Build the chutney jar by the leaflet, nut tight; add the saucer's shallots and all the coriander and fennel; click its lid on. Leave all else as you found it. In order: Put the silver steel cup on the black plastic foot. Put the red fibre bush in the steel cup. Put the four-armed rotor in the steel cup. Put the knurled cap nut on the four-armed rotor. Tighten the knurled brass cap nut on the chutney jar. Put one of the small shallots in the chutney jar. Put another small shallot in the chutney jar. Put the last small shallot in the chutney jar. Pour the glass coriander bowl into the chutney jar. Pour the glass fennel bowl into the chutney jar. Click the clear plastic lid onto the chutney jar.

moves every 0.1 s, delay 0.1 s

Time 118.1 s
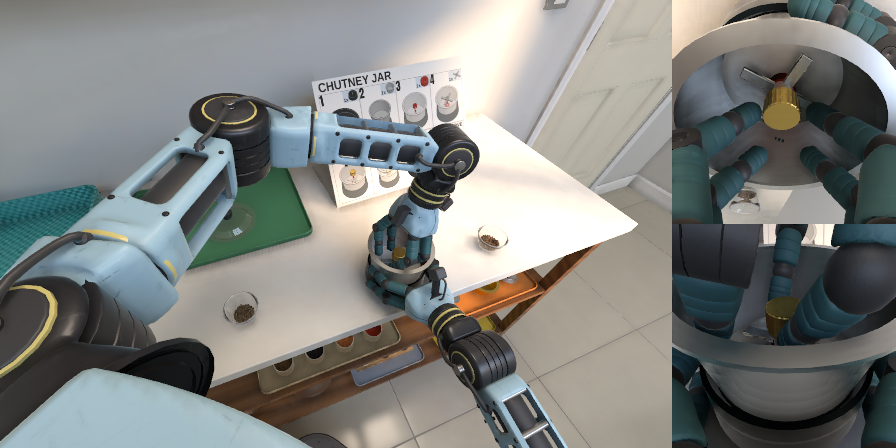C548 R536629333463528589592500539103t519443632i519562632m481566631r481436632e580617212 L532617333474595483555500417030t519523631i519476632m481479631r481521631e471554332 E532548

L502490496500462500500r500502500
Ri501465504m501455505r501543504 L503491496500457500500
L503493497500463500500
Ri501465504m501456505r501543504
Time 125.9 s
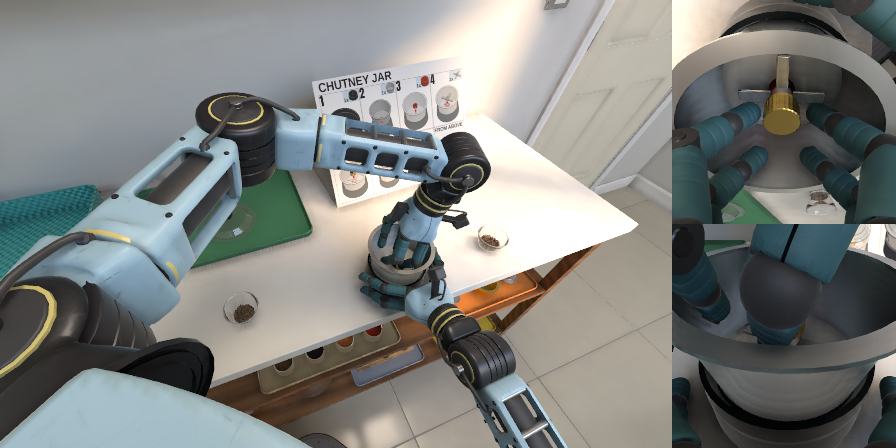C548 R536629333463528588592500539112t519420622i519580623m481579623r481421623e580617212 L532618335469595498504500400030t519523631i519476631m481479631r481521631e473553332 E532548

hold
Lm500499500r500501500
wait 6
R506495485 L499484499
R512491470 L498470500t500506500i500494500m500494500r500506500
R518487455 L494461501t500507500m500493500r500507500
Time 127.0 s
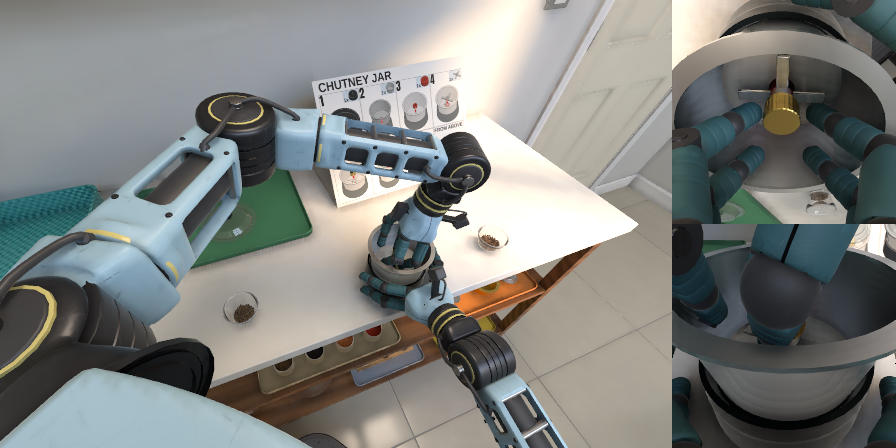C548 R537629332463528589592500539112t519421623i519579623m481579623r481421623e582617208 L532616335469595498505500400029t519523631i519477631m481477631r481523631e473552332 E532548

R520484450 L486462504500499499500i500494500m500494500
R519480459 L468470513501493495500
R519476472499501500500 L448480522501486491500
R530467486496504498500 L432489530502480487500
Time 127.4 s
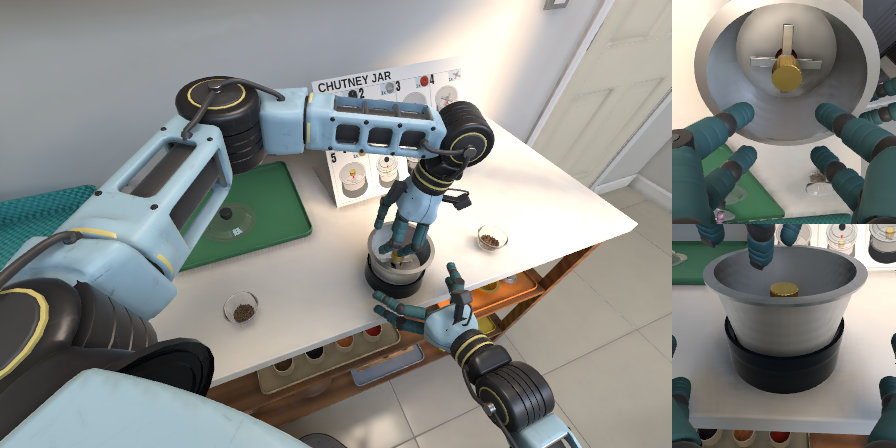C548 R543624319463528589592500538112t519421623i519579623m481579623r481421623e588615197 L526606338472596498508500400042t519530631i519471631m481471631r481529631e462548334 E532548

R544459494492508497500 L423495534502478484500e403500491
R560454497489511496500 L419499535504476484500
R571454495487512496500 L419501534505476484500
R577455492486513496500 L419503532506476485500
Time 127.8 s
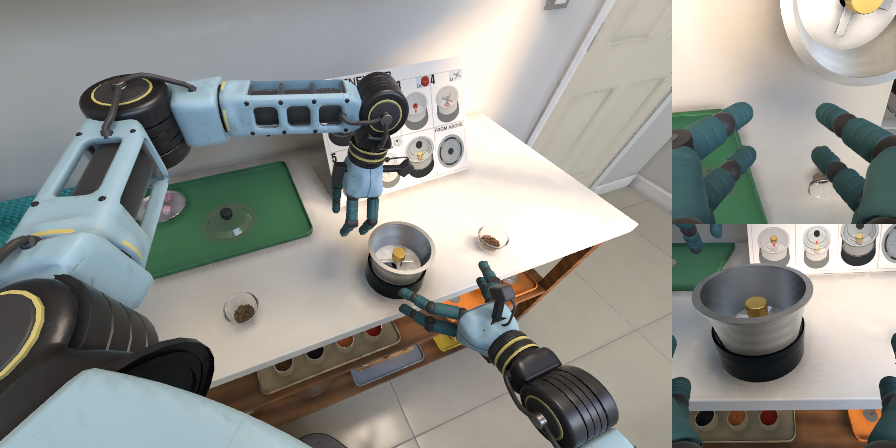C548 R557613316471536588595500531112t519421623i519579623m481579623r481421623e596610196 L505604348489599496530500405043t519530631i519470631m481470631r481530631e433549329 E532548

R579456487485513496500 L420504532507476485500
R579457482485513496500 L419506532508476486500
R577458475485513497500 L419506532509476486500
R574461467485513497500e531461486 L419507531510476487500
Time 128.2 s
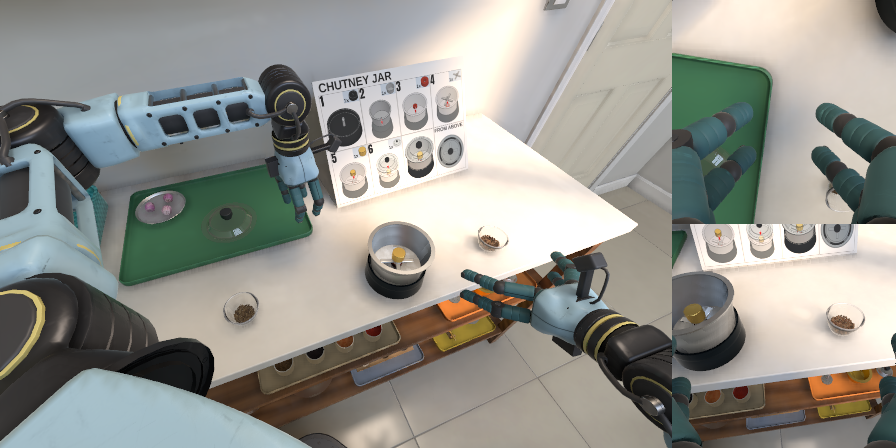C548 R581601312484551585598500519112t519421623i519579623m481579623r481421623e608599196 L481606359506600503553499415043t519530631i519470631m481470631r481530631e410553315 E532548

R568466460486513498500e525462478 L419507530511476488500
R557477461489510498500e517468474 L419508530512475489500
R544488467492507499500 L419508529513475489500
R528496479 L419509529514476490500e477508454
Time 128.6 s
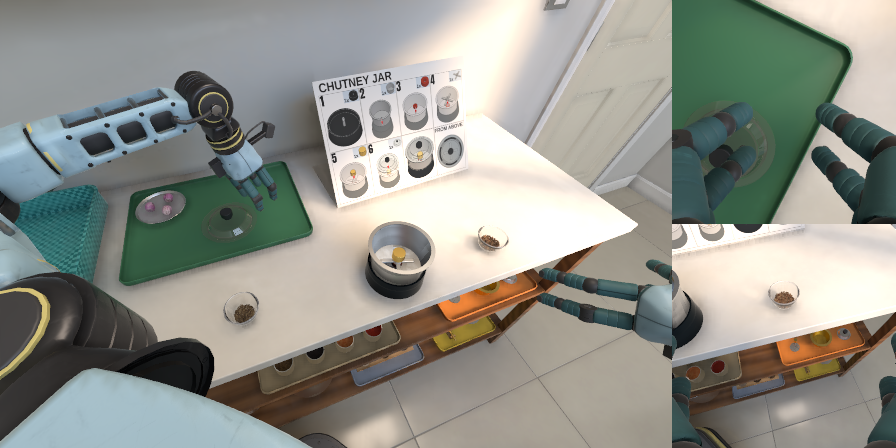C548 R601591302494562578600500507112t519421623i519579623m481579623r481421623e615588189 L457608369517597516573499432043t519530631i519470631m481470631r481530631e397555299 E532548

L419510529515476491500
R507500495 L419511529515476492500
L420511529516475493500
L419511528516475494500e492506474
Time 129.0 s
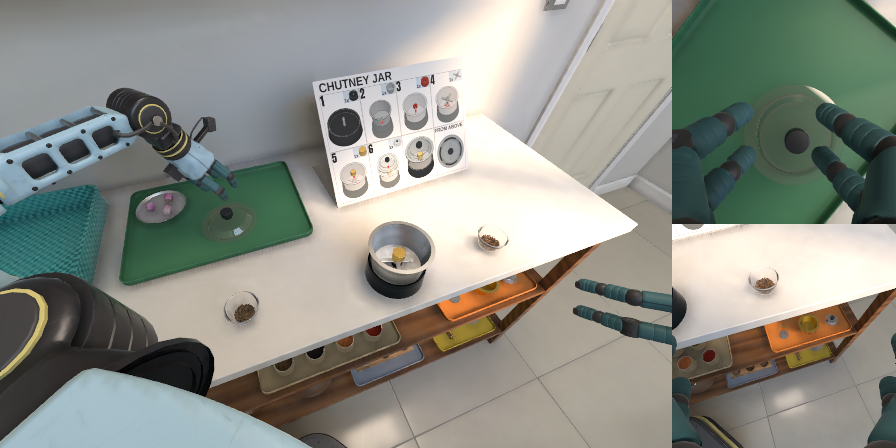C548 R606591298496564577600500505112t519421623i519579623m481579623r481421623e615587186 L435611378520592533586499450043t519530631i519470631m481470631r481530631e393556290 E532548

L420511527517476495500e495508482
L424511526515479496500e497507488
L430512524513482497500e500507498
L444510520509488499500
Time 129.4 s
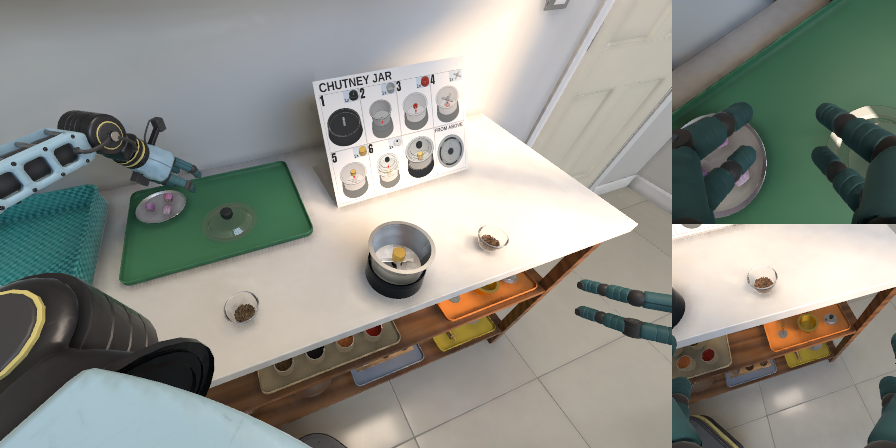C548 R607591298497564576600500505112t519421623i519579623m481579623r481421623e615586186 L408615388515583553597499475043t519530631i519470631m481470631r481530631e391558283 E532548

L460506515506493500500
L478503509
L490501504
hold
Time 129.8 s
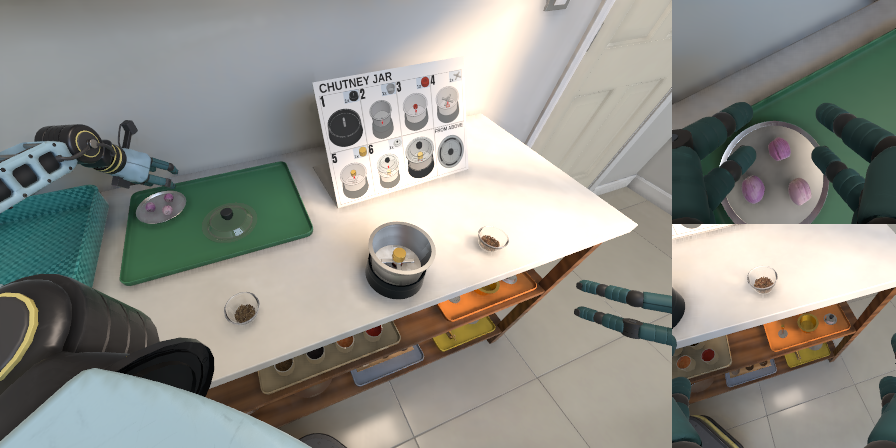C548 R607591298497564576600500505112t519421623i519579623m481579623r481421623e615586186 L396618393511580559598499483043t519530631i519470631m481470631r481530631e392560285 E532548

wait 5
R501500498
L501498499
hold
hold
